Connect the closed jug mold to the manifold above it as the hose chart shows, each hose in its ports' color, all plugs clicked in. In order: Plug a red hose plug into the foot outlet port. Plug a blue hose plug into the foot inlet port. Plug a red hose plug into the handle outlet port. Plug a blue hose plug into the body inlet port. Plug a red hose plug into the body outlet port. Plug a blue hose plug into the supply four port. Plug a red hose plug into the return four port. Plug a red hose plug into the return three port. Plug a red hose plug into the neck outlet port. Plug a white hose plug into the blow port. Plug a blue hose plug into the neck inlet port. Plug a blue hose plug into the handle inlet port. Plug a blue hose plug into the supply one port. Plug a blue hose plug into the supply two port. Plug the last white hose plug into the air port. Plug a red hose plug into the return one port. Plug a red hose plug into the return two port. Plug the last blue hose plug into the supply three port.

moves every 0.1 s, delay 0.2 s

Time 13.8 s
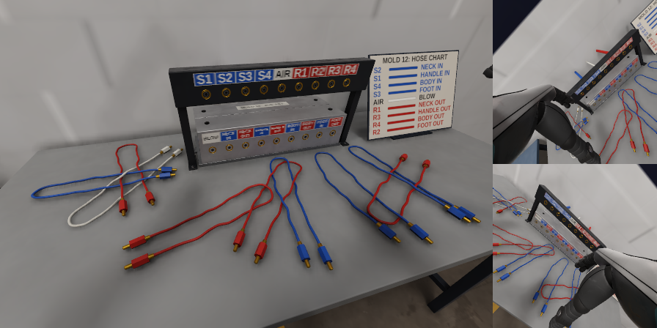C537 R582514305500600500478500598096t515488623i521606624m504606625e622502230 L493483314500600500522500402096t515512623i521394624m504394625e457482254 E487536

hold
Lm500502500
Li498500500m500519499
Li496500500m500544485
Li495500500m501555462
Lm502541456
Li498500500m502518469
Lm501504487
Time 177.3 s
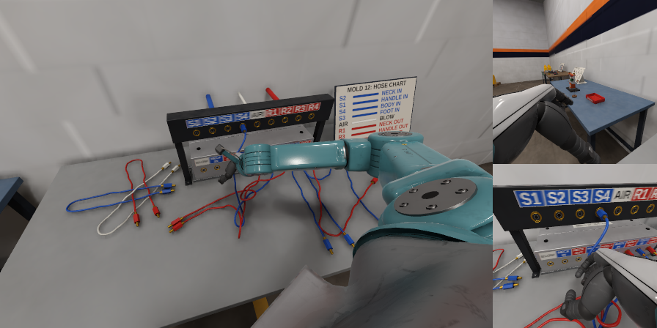C542 R479626364442582499510508599017t517525607i517569608m507543574e575569333 L352596218471570565596525515072t515512623i516394624m506456574e432585133 E458542

R493522463511474494500e498500501
R495517468508478495500e499501500
R498513475505484496500i500500501
R500508484503490498500
R500504493501495499500e500498501
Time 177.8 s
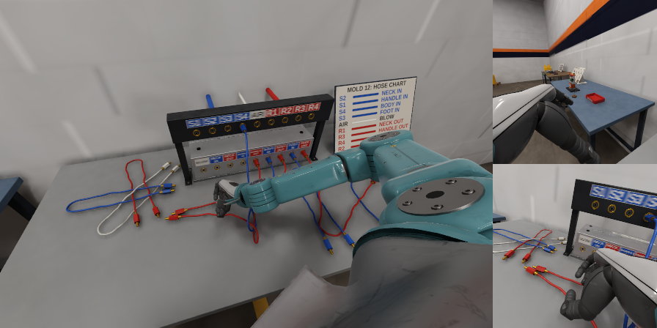C542 R476636347452588492472493596016t517525607i517569607m507543574e575570333 L352596218471570565596525515072t515512623i516394624m506456574e432585133 E458542

Re499497502
R500500500500500500500
R500500500
Rt500501500i500499500
R499501500t500502499i500498499
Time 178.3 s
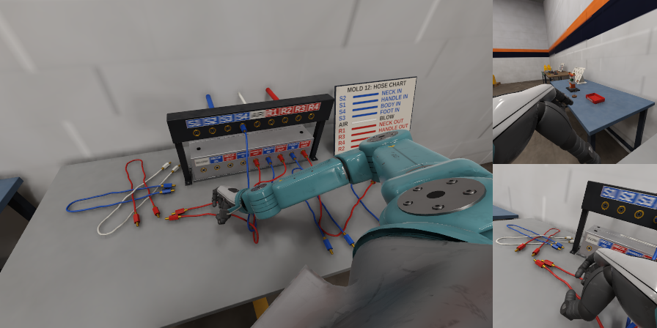C542 R476637345454588491467492594016t517525607i517569608m507543574e574570333 L352596217471570565596525515072t515512623i516394624m506456574e432585133 E458542

R499504500t501505499i501495498m500500498
R498510500t500501500i500499500m499500500
R497515500i500501501
R496519499
R496519499t500499500i500501500m500500501
R496516499
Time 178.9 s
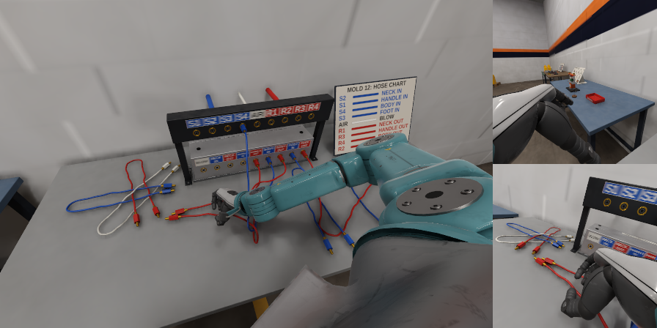C542 R475642345454588491467492594013t517527606i517567608m506543574e572574332 L352596217471570565596525515072t515512623i516394624m506456574e432585133 E458542

R497511500
R499506500
R500502500
hold
hold
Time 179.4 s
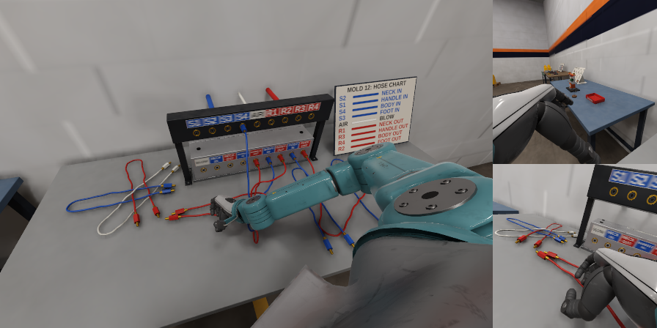C542 R474648345454588491467492594014t517526606i517567608m506543574e570577331 L352596217471570565596525515072t515512623i516394624m506456574e432585133 E458542

hold
R497500502
R493500504
R486500508
R479500512e481502506
R474499516e476501507
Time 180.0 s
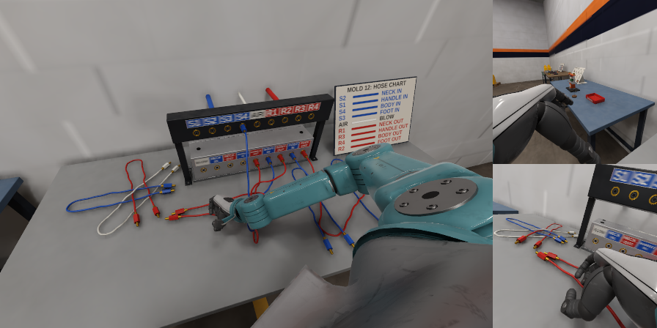C542 R471648347454588491467492594014t517526606i517567608m506543574e567578332 L352596218471570565596525515072t515512623i516394624m506456574e432585133 E458542

R471499518
R470500518
R470500518
R472499517
R476499514
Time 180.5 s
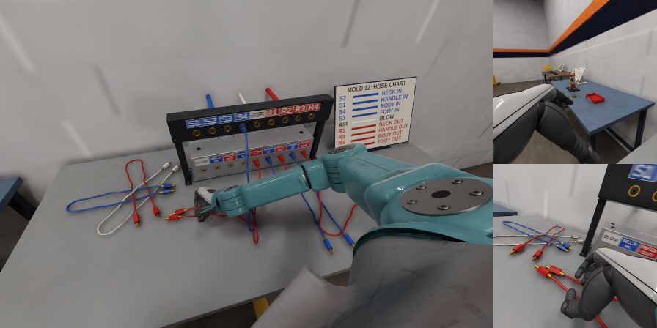C542 R455648356454588491467492594014t517526606i517567608m506543574e553579335 L352596217471570565596525515072t515512623i516394624m506456574e432585133 E458542

R483499510
R490500506
R496500503e495497502
hold
hold
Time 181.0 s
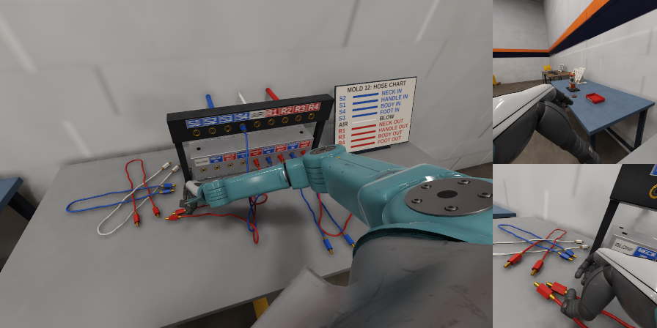C542 R448648361454588491467492594014t517526606i517567608m506543574e545580335 L352596217471570565596525515072t515512623i516394624m506456574e432585133 E458542

hold
R498502500498499499500
R494505500494500498500
R490509499490500496500
R488513498488500495500
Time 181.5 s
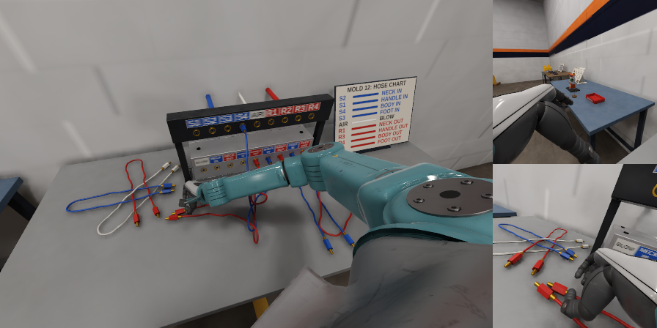C542 R446649361455588487467496594014t517526606i517567608m506543574e543579336 L352596217471570565596525515072t515512623i516394624m506456574e432585133 E458542

R490513499490500496500
R493513500493500497500
R497513500499500499500
R500512499504500501500
R501508498509500503500
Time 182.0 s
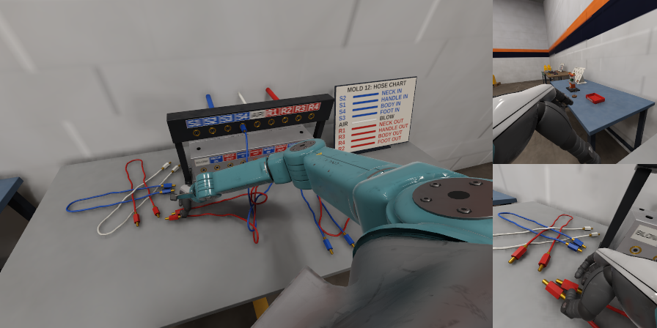C542 R442656360460588476467511594014t517526606i517567608m506543574e534578335 L352596217471570565596525515072t515512623i516394624m506456574e432585133 E458542

R500504498512500505500
R501503498511501504500
R501503499508501503500
R500503499505500502500t500499502
hold
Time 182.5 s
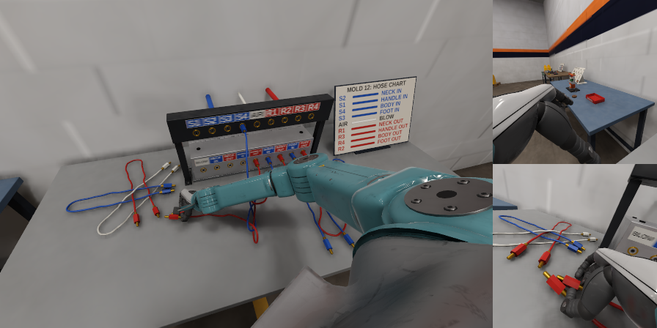C542 R442657360454588490467493594013t518527605i517567608m506543574e537585332 L352596218471570565596525515072t515512623i516394624m506456574e432585133 E458542

hold
Rt499498502
Rt499501502i500497500
Rt499504501i500495500
Rt500504501
Ri501495500
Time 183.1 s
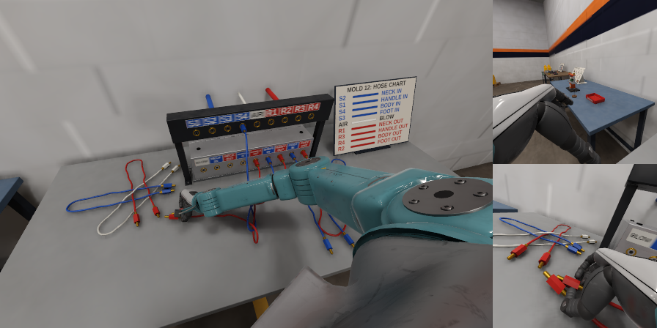C542 R442657360454588491467492594010t518529606i517565608m506543574e538585331 L352596218471570565596525515072t515512623i516394624m506456574e432585133 E458542

Ri501495500
Rt499501501i500495500
Rt499502501i500501500
Rt499503499i501495497m500500499
Rt500513494i503485491m500500497
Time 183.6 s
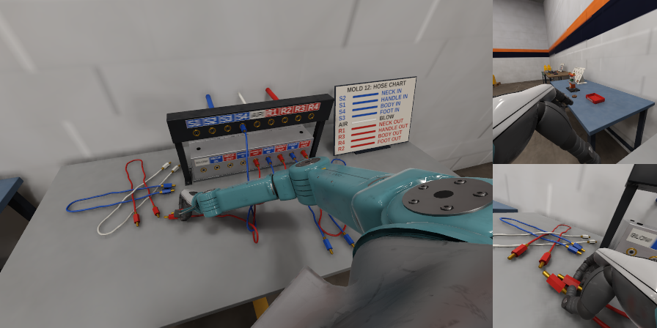C542 R442657360454588491467492594005t519532606i518561608m506543574e538586331 L352596218471570565596525515072t515512623i516394624m506456574e432585133 E458542

Rt502521488i505477485
R500503501t502523486i505476483m500500497
Rt502524487m500500497
Ri505475482m500500497
Rt502524486m500500497
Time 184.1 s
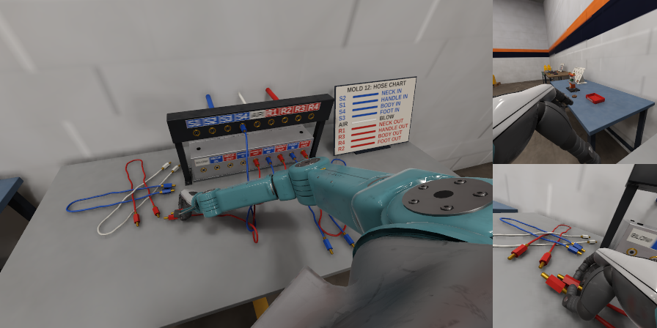C542 R442657360454588491467492594003t519533605i518561609m506543570e538586331 L352596218471570565596525515072t515512623i516394624m506456574e432585133 E458542

Rm500500497
hold
R501501500i506474481m500500497
R501498500
R500489500e502491506
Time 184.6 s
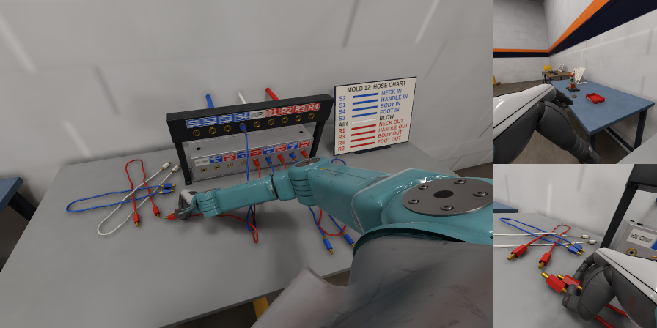C542 R442657360454588491467492594003t519533606i518560609m506543566e538586331 L352596218471570565596525515072t515512623i516394624m506456574e432585133 E458542

R500479500i506475481m500501498
R500467500t501521488i505478485
R501459501t500517491i504481488m500501497
R501453501t500513494i503485491
R503451500499501500500t501515492i504483489m500501499e510474514
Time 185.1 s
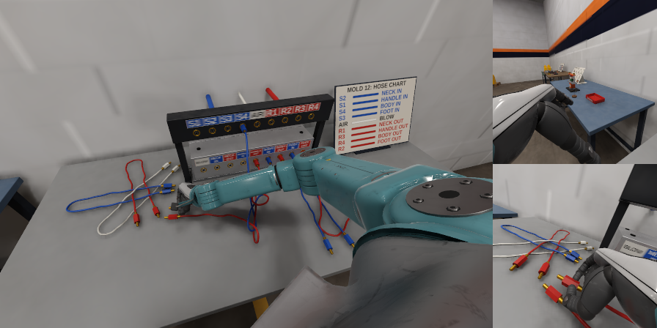C542 R442644360454588492467492594004t519533607i518560610m506544562e542579336 L352596218471570565596525515072t515512623i516394624m506456574e432585133 E458542

R509453502498503500500t502518490i504481487
R517459505498506499500t503520488i504479485m500500501
R526466507497509499500t503523486i506477483
R534473509496512499500t503525483i506475480
R543481512495515500500t503526482i507474479
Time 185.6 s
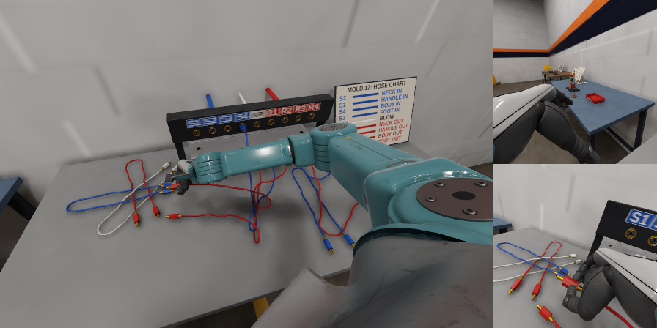C542 R450621362454588493476495597004t519533607i518559610m506545562e551567341 L352596217471570565596525515072t515512623i516394624m506456574e432585133 E458542

R549485513494517500500e535485498
R552488514493518499500i506474479e535482497
R551487514493519499500e533482495
R551488514494519499500e534484492
R552488514494518499500e531481491
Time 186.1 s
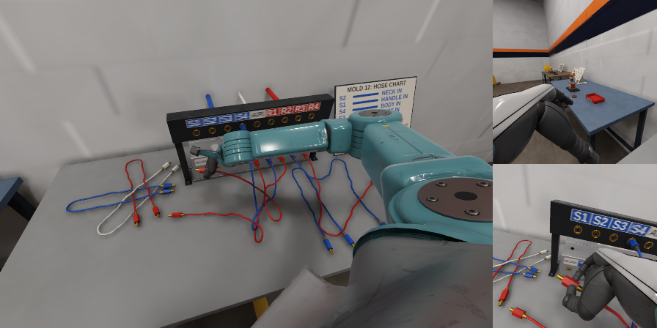C542 R478611369452588499510506599004t519533607i518559610m506545562e569559339 L352596217471570565596525515072t515512623i516394624m506456574e432585133 E458542

R552488515494518499500t502524484i506475481e531481489
R552487515494519499500t501521487i504478484m500501499
R552487514493519499500t501517490i504482487m500501498
R552487514493518499500t500513493i503485491m500501499
R551487514494518499500
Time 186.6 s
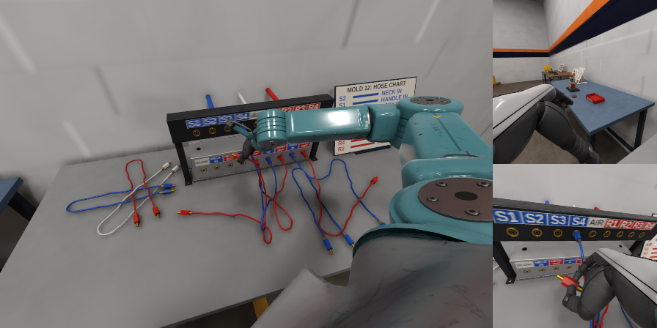C542 R506605377454589505543517589004t519533607i518559610m506546561e585549333 L352597218471570565596525515072t515512623i516394624m506456574e432585133 E458542

R551487514494518499500m500500501
R551487514494518499500
R552487515494518499500
R552487515494518499500
R551487514494518499500
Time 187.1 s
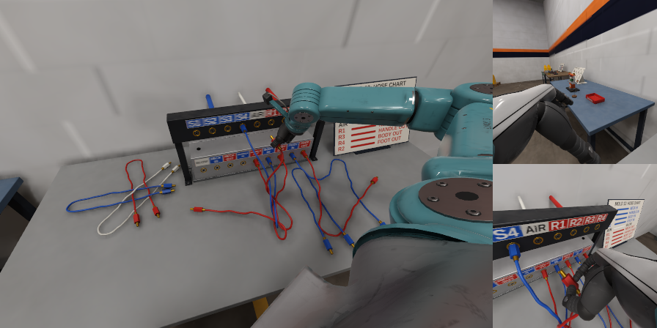C542 R531599383457590510568525569005t519532607i518559610m506546562e597541324 L352596218471570565596525515072t515512623i516394624m506456574e432585133 E458542

R551487514494519498500
R551487515494519498500t500515491i503485490m500499501
R548490516494517499500t501518489i504483488
R542494518495515499500t501520487i504481486
R532500521496512499500t502522486i504479484
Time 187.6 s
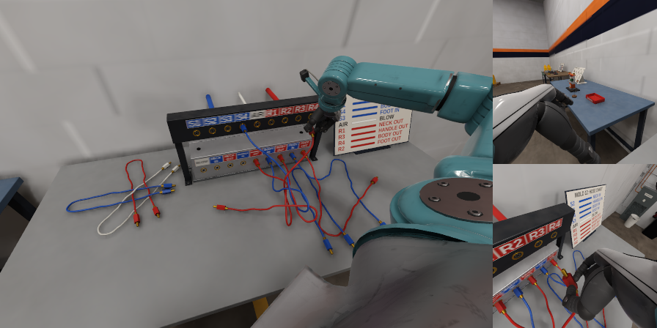C542 R560592392462592513588530537004t519532607i518559610m506545562e602537319 L352596218471570565596525515072t515512623i516394624m506456574e432585133 E458542

R523507523497510499500t502525484i505477483
R512513525498506499500t502527481i506475480
R503517524499503499500
R498516521
R497513516
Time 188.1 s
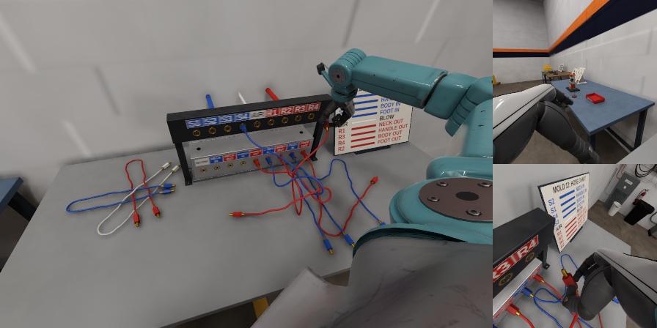C542 R569597403465593513592531524004t519533607i518559610m506545562e596541325 L352596218471570565596525515072t515512623i516394624m506456574e432585133 E458542

R498509510
R499506506
hold
hold
hold
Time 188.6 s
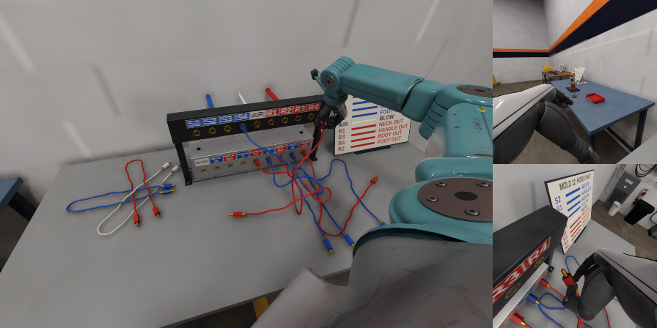C542 R568601408465593514592531524004t519533607i518559610m506545562e592544329 L352596218471570565596525515072t515512623i516394624m506456574e432585133 E458542

R500500502499499499500
R499500504497498499500
R497500507493496498500
R497500510490494496500
R496500511490493495500e470506519
R496500510490493496500e468502519
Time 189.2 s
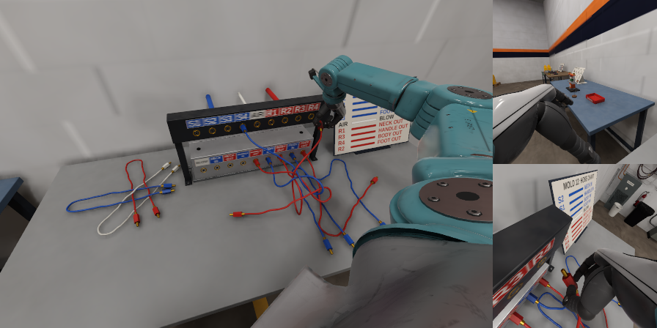C542 R567601410467594506592531526004t519533607i518559610m506545562e585547333 L352596218471570565596525515072t515512623i516394624m506456574e432585133 E458542

R497500510490494496500
R497500510491494496500
R497500509494496496500
R498500506497498497500
R499500504499499499500
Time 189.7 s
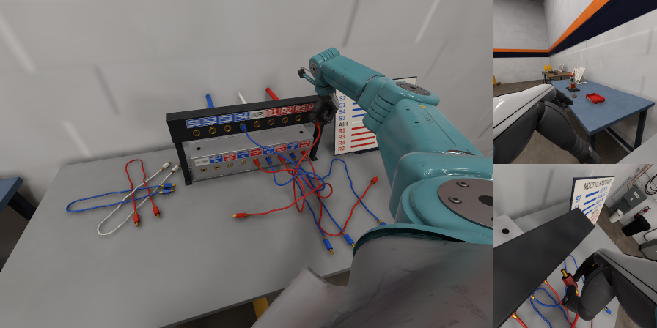C542 R566601415474595485590530531004t519533607i518559610m506545563e566547342 L352596217471570565596525515072t515512623i516394624m506456574e432585133 E458542

R500500503
hold
hold
hold
hold
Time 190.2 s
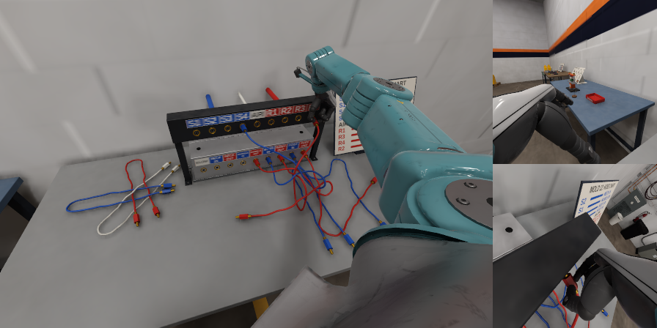C542 R565601416475595483590529532004t519533608i518559610m506545563e562547343 L352596217471570565596525515072t515512623i516394624m506456574e432585133 E458542

hold
R500500502498499499500
R500500502496499499500
R499499501497499499500
Re474493503
R501498500
